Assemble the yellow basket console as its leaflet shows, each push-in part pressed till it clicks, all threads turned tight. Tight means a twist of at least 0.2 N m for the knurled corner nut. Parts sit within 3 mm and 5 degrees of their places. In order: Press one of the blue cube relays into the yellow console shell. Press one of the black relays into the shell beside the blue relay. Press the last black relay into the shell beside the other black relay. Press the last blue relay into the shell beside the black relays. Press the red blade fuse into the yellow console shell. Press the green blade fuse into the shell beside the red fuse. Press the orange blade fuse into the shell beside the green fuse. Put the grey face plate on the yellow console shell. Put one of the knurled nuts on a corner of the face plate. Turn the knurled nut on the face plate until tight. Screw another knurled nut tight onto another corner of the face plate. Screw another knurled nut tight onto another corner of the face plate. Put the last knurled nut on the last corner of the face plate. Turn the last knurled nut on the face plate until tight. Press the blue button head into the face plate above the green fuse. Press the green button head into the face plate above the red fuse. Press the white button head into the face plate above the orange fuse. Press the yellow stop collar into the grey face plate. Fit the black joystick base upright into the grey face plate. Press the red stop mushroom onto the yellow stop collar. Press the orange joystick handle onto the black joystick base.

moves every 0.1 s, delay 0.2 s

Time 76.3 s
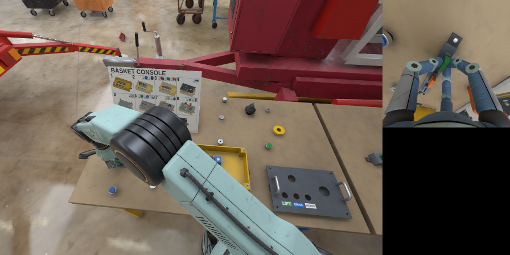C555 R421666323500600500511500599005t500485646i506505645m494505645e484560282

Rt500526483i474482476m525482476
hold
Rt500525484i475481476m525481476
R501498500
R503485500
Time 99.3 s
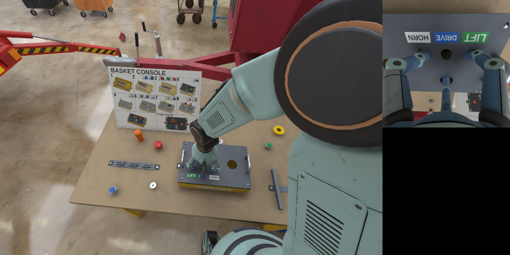C555 R513655314503600500419502559066t500456646i538522646m469518646e534518275

R500506500
R500505500
R500504500
R500503500
R500502500
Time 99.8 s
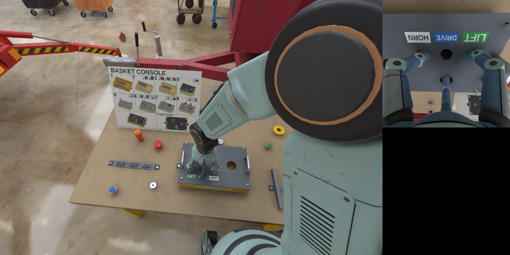C555 R513658314503600500419502559066t500456646i538522646m469518646e533520277

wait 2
Rt500508499i492492499m505497499
R500500500500500500500t500501500i500500501m501500500
Rt500498500i502501500m498501500
Rt500496500i503502500m496502500
Rt500496500i504502500m496502500
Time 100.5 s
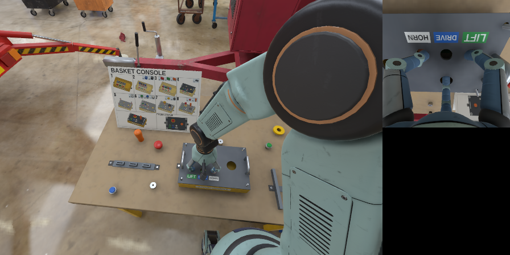C555 R513658314503600500419502559069t500455647i539523647m468518646e533520278

Ri503501500
Rt500500499i500500499m494504500
Rt500501500i499499500
R500497500t500506500i495497500m505497500
R503486503t500512500i489494500m510494500
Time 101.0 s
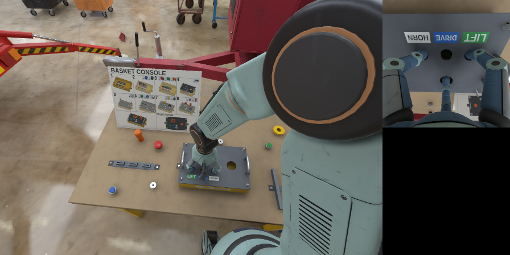C555 R513659314503600500419502559078t500452646i542524646m462522646e533520278

R508475507t500512500
R521476519501499500500t500512500i502501500m505497500
R534485531501498500500t500505500m504498500
R542491539500498500500t500505500m504498500
R545494542500498500500t500502499i492495499m504498499
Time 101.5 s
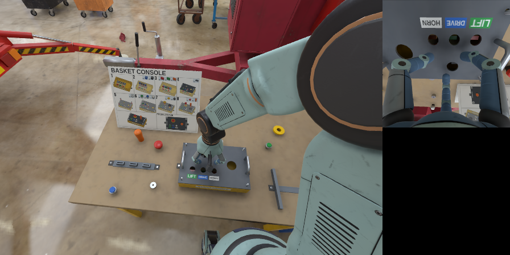C555 R519650320503600501419501558056t500466647i536521647m471517646e538516274

R546497541501498500500t500507498i483490497m509495497
R546499541501498500500t500501500i492495500m501500500
R547500542501498499500t500501500i499500500m501499500
R546501542501498499500t500506499i495497499m507496499
R545502542501497499500t500500501i498499500m500500501
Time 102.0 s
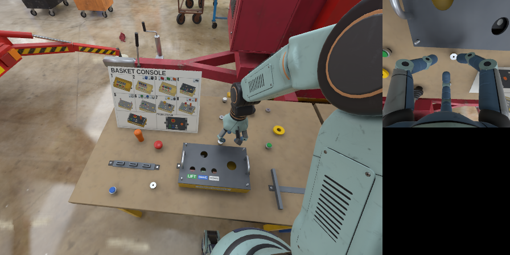C555 R545647342501600501416500555042t500471646i528516646m477513645e548520281

R545503541501498500500t500504499i491495498m505497498
R546504542502498500500t500495501i500500501m494504501
R547505542m495503502
R547506543501498499500t500496501m494503502
R545507542501497500500
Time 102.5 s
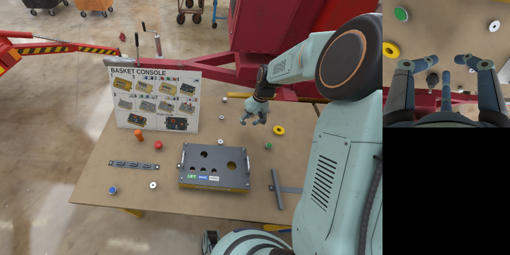C555 R570648365501600503414499551037t500473646i524514645m478513645e559530294

R544509541501497500500
R545510541502498500500
R545513542502498500500
R542516539
R533519531501498499500
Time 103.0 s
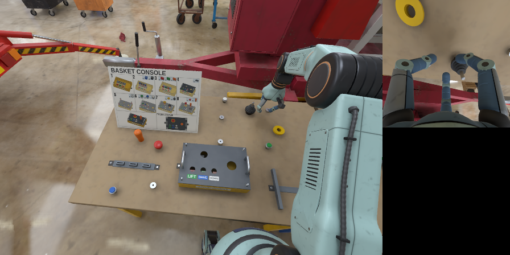C555 R596652387499600503412498547044t500470646i526515646m474515647e573551308

R522520521
R511513510
hold
R499500501501500500500
hold
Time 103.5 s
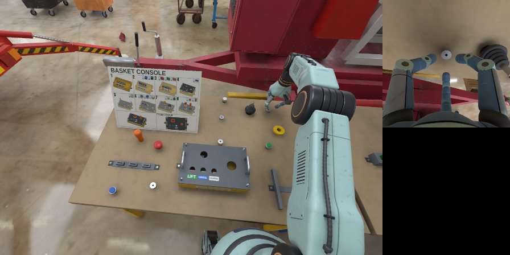C555 R609660398500600504411498545044t500470646i526515646m474515647e581577316

R500502500
R500507498
R500512497
R499515498
R500516499
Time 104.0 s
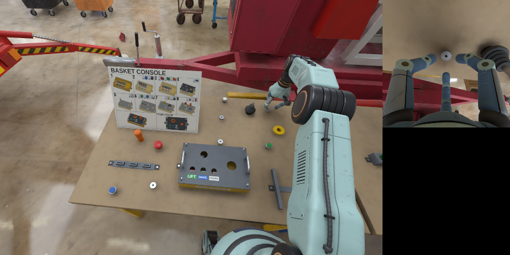C555 R609662398500600504411498545044t500470646i526515646m474515647e581577316

R500516499
R500514500
R500509500
hold
R500500500
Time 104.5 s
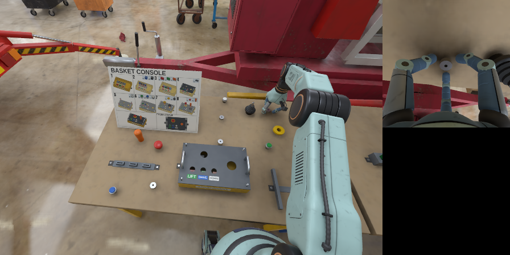C555 R609670398500600504411498545044t500470646i526515646m474515647e582580317

Rt500504500i497498500m504498500
hold
Rt500504500i496498500m504498500
Rt500504500i496498500m504498500
Rt500504500m504498500
Rt500504500i496498500m504498500
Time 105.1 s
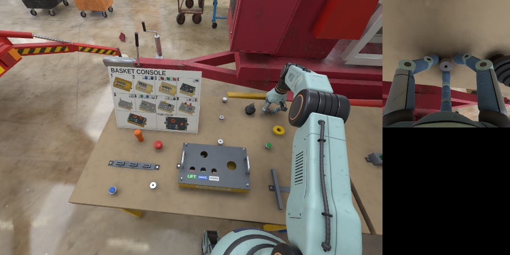C555 R609670398500600505411498545035t500474646i522513646m478513647e582581317

Rt500504500m504498500
Rt500504500i496498500m504497500
Rt500504500i497498500m504497500
Rt500504500i497498500m505497500
Rt500501500i500499500m502499499
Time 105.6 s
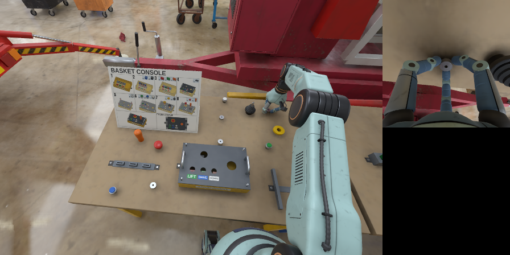C555 R609670398500600505411498545024t500480646i518510646m483510647e582581317

Rt500506497i493496496m508495495
Rt500511494i486492492m515491491
Rt500515492i481490489m519489488
Rm518489489
hold
Rt500513494
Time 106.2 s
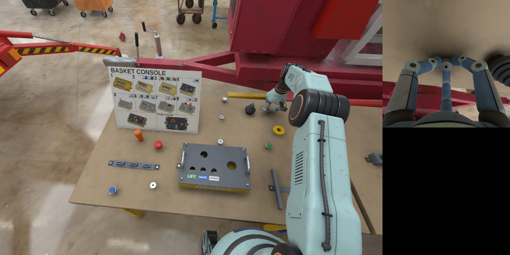C555 R609670398500600504411498545019t500482646i516509645m485509646e582581317

hold
hold
R498485498
R495471494
R485468481500496500500
R475475466500492500500t500514493i484491491
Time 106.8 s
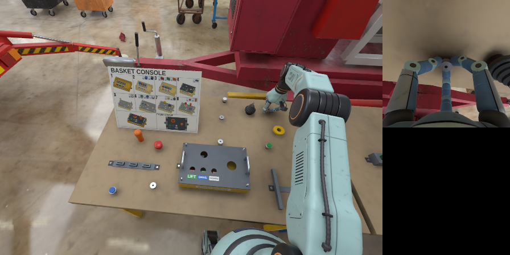C555 R609668397500600504411498545019t500482646i516509645m485509646e581578316

R469478458499490500500i487490492m516488490
R466481454499489500500i489488493m513488491
R465485452499489500500
R465487452498489500500
R464488452498489500500i489487492m511487492
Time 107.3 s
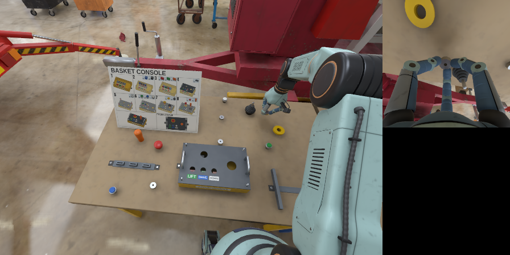C555 R595654380500600505405498532018t500480646i512511645m488509645e573547305

R463489451499489500500
R463490451499489501500i490486492
R464492451498489501500
R464495452498489500500
R466498455499490500500t500517492i490487493m510488493
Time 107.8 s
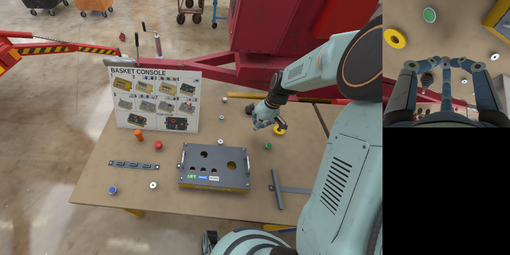C555 R575648353499600505401498511018t500480647i513510645m488508645e563526288

R472502463499492500500
R480505474498494500500
R489505486t500518491i491486493m509488493
hold
R500500500500500501500
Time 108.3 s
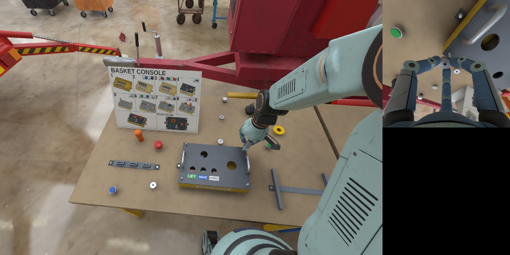C555 R558648331499600503400499495018t500479647i513509645m488508645e555517276

Ri491487493m508488494
hold
R500501500499500499500
R498502501498500495500i492486494m507487494
R497504502497500490500
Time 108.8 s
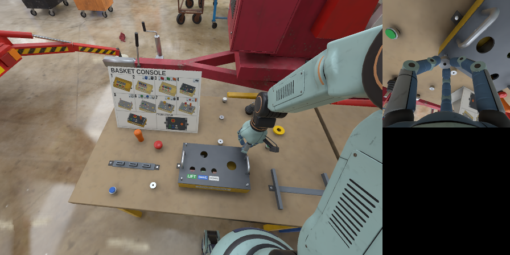C555 R557648330498600503400499494018t500479647i514508645m488507645e555517276

R497507501498500492500
R499508500
R500505500t500519491i493486494m506488495
R500502500
hold
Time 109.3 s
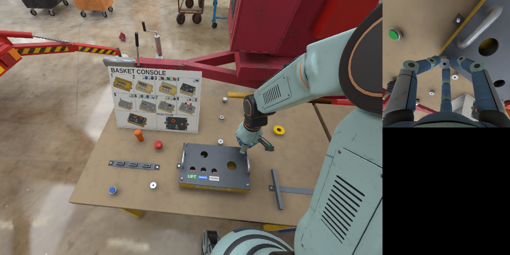C555 R557651330509600499401509494018t500479647i514508645m488507645e553519280

hold
R500501500
R500503500
R500505500
R500505500
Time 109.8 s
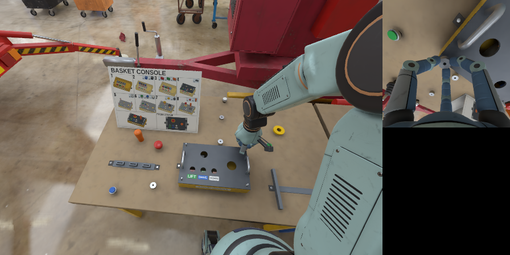C555 R557652330509600499401509494018t500479647i514508645m488507645e552519280

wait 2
Rt500515493i494490495m504491496
Rt500505498i498497499m501497499
Rt500499500i501500500m499500500
Rt500497500i503501500m497502500
Rt500497500i504501500m497502500
hold
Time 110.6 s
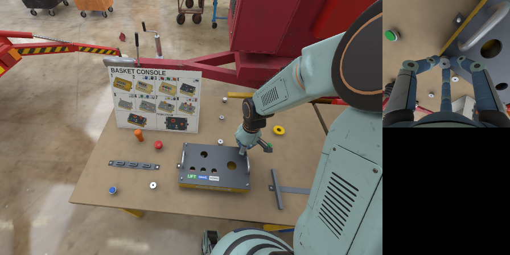C555 R557654330509600499401509494020t500477647i514508645m488507645e552520281

Rt500500499i502501500m497501500
Rt500502500i502502501m496502501
R500500500500501500500t500502500i502502501m496503501
R501500500500508501500i502502501m497502501
R501501500500514502500
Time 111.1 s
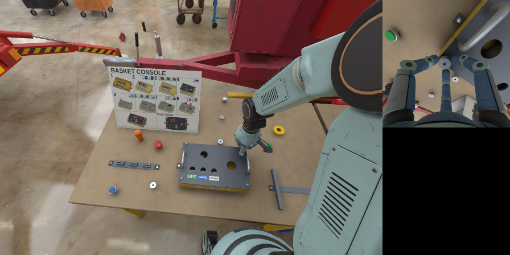C555 R557654330509600499401509494027t500475647i518510646m483509646e552520282

R501501500501517502500
R502501500501517502500
R502500500501517502500
R501501500501517502500m499501500
R501501500501517502500
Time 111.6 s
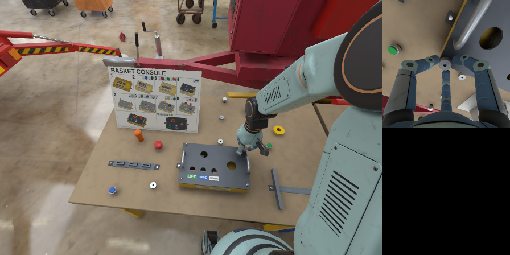C555 R557654330505600499402505521030t500476647i520511646m481511646e553520282

R502501500501517502500
R502500499501518502500
R501500499501516502500
R500501500501509501500
hold
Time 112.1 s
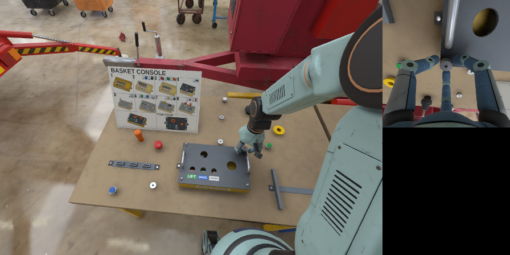C555 R558654330501600500415501552031t500476647i520511646m480512646e555520282

R500500500
R500500500500500500500
R499500499
R491500495
R486500492
R497500492
R512500494
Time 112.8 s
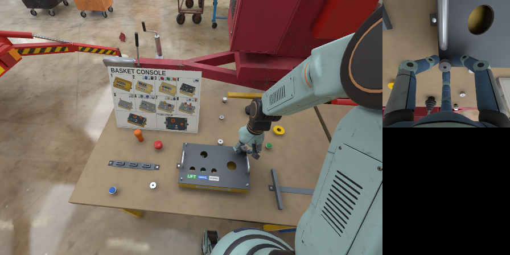C555 R556655329500600500418500557031t500476647i520511646m480512646e554520281

R522500497
R524500499m501495499
R512500508
R497500519m502494499
R490500530m500498500
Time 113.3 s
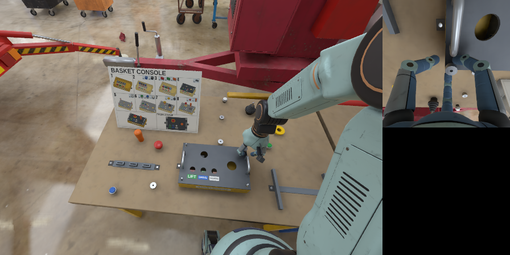C555 R562655327500600500418500557033t500476647i520511646m478516647e557519280

R489500534i497503500
R488501512i489502498
R486501481i493501498
R485499469i497501499
R486500470t500504498i499501500
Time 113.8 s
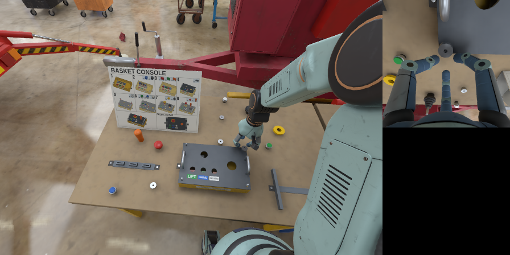C556 R558655337500600500418500557032t500476647i523510647m480511646e555523285

R499500485t500507497
R517500495t500503499
R526500499
R525500500t500499500m499496500
R512501507t500499500m502492499
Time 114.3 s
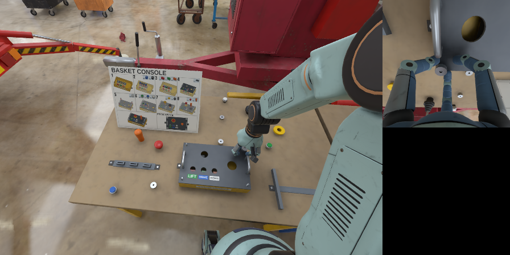C555 R557655327500600501418500557032t500477646i520512646m482518647e555519280

R497500519m502494499
R490500530m500497499
R488500534i497503500m500499500
R487501511i488503498
R486501480i493501499
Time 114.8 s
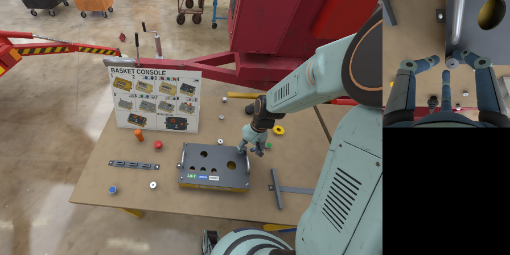C555 R560655334500600500418500557037t500477646i532507648m480511646e556522284

R485499469i497501500
R487500472t500504499i499501500
R500500486t500507498
R517500495
R525500498t500501500
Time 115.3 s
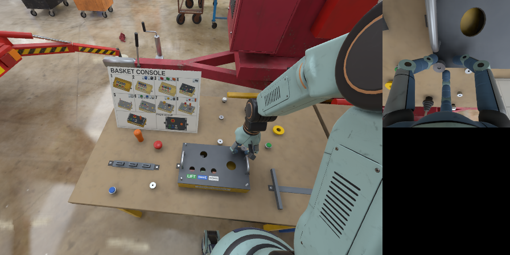C555 R553655329501600501418500557032t500474647i520512647m480512647e553520281

R525500499m499496499
R512501507m501490498
R497500519t500499500
R490500530m500498500
R489500534i497502500
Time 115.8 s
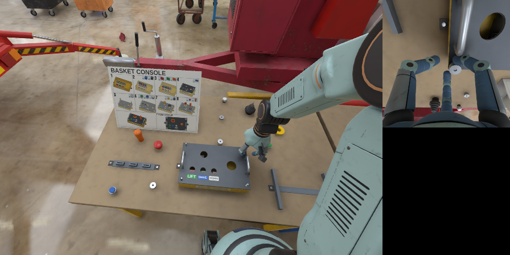C555 R562655328500600500418500557031t500477646i520511646m479513646e557520281

R487501511i489502498
R486501480i494501499
R485499470i497502499
R487500472t500504499i499501500
R499500485t500507498
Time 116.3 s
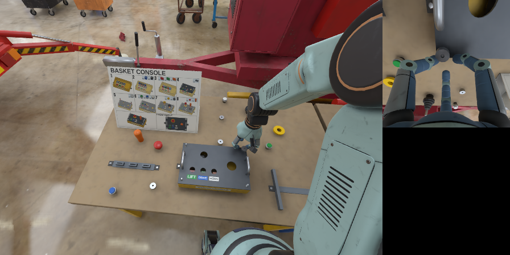C556 R556655334501600501417500556034t500472647i521511646m479511646e554521283

R517500494
R526500498t500501500
R525500500m500496500
R512501508m503493499
R497500519m502494499
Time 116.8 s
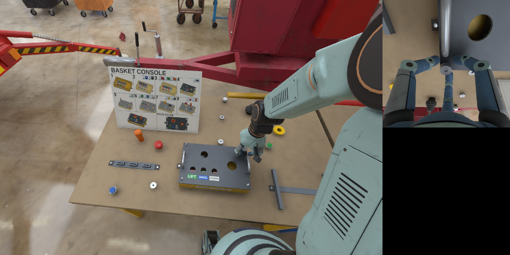C556 R559655327500600501418500557034t500477646i520512646m478520648e556519279

R490500530m500497499
R488500534i496502500m500499500
R487501510i488502498m500501500
R486501480i494501499
R486499470i498502500
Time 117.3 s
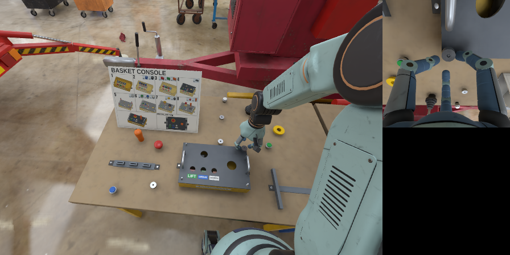C555 R559655338500600500418500557033t500477646i525511648m480511646e556523286

R487500472i500501500
R499500485t500507498
R516500494t500503499
R526500499t500501500
R526501500t500499500m499496500
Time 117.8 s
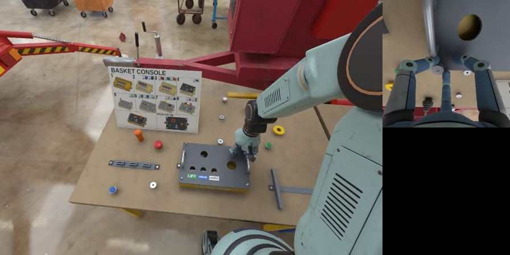C555 R554655327501600501418500557031t500477647i520512647m480512647e554519280

R512501507m501490499
R497500519m502494499
R489500530m500498499
R488500534i496502500
R488501511i489502498m500501500
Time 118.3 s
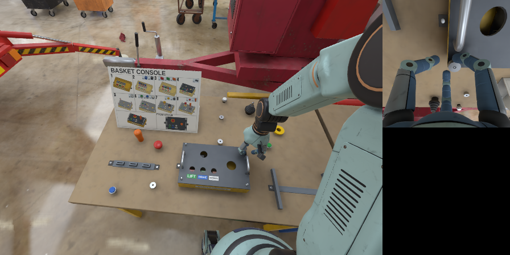C555 R561655331500600500418500557033t500476646i525507647m480512647e557521282

R487501480i494501499
R485499470i498501499
R486500472i499501500
R500499486t500507498
R517500494
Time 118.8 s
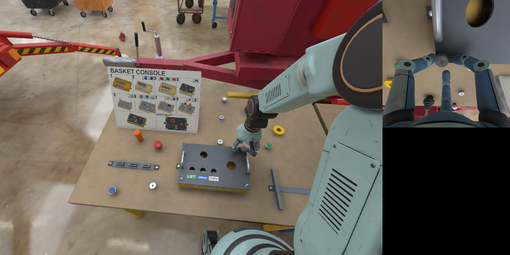C555 R554655331500600500418500557035t500471648i520512646m480512646e553521282

R526500498t500501500
R525500500m500496500
R512501507m501490499
R497500519m502494499
R489500530m500497499
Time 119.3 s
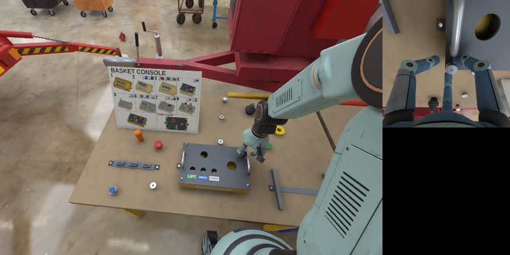C555 R562655327500600500418500557033t500477646i520512646m478516647e557519280

R488500534i496502500m501500500
R488501511i489502498m500501500
R487501480i494501499
R487499471i498502500
R488500474t500503499
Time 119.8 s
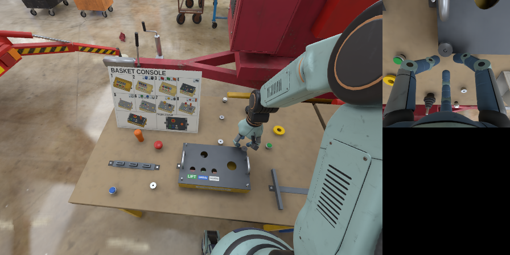C556 R558655337500600500418500557031t500477646i522510647m480511647e555523285

R491500488t500506498
R497500497
Rt500501500
hold
R502500499t500499501
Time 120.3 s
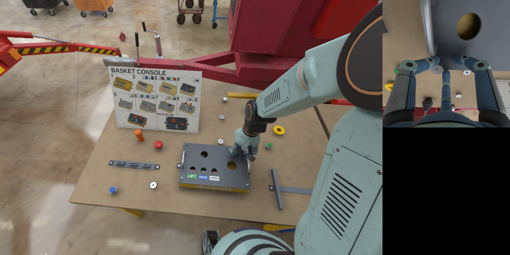C555 R553655328501600500418500557031t500477646i520512647m480512647e553519280

R509500498t500499500
R517500497
R522500497
R523501499m500495500
R511501507m503493499
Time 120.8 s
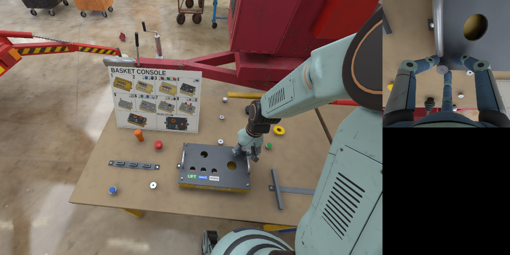C555 R557655327500600500418500557033t500476647i520512647m480518647e555519280

R497500519m502495499
R490500530m500498499
R488500534i496502499
R488501510i488501498
R486501479i494501498
